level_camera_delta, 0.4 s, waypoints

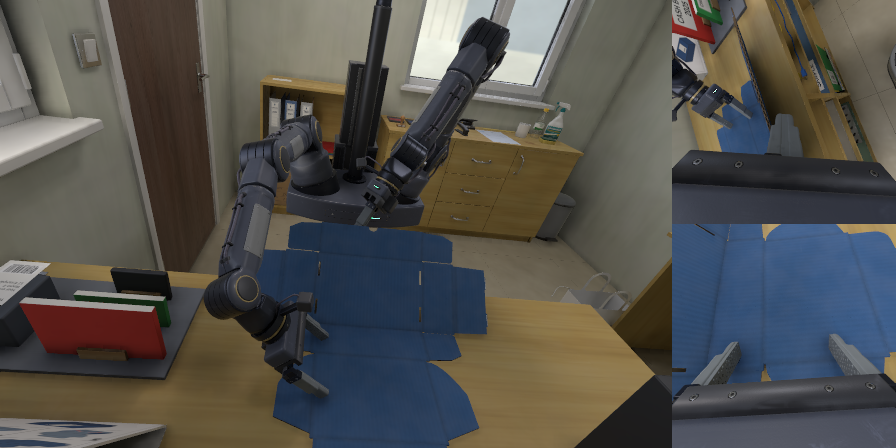R 39 542 375, 71 71 2, 2 0 -100, 109. L 102 413 648, -47 78 -41, 39 60 70, 0. Base. Camera 560, 7 53 85, 99 -12 0

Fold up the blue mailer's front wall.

R501505501499499501501 L501439412500501500500 B500500501
